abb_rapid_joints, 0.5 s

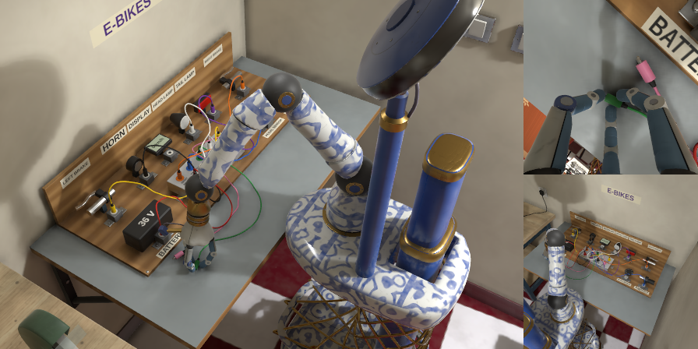R joints -23 31 26 113 -1 29 126, 353 362 18, -4 27 -96, 15 -95 -27, 20, tips 0 -18 147, 16 9 146, -15 9 146. Torso joints 505. Base. Camera -342 1078 1387, 38 -58 -72, -84 -54 -1
MoveAbsJ [-23.1,31.3,25.8,113.2,-0.8,28.7,126.1], vmax, fine, tool0;
g_MoveTo 20.1;
Set_thumb [0.0,-17.9,146.8];
Set_index [15.8,9.3,146.5];
Set_middle [-15.4,9.2,146.4];
Set_torso [504.8];
Set_base [0.0,0.0,0.0];

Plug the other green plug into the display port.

g_MoveTo 0.0;
Set_thumb [0.0,-5.8,142.1];
Set_index [2.6,1.4,140.1];
Set_middle [-2.3,1.6,140.2];
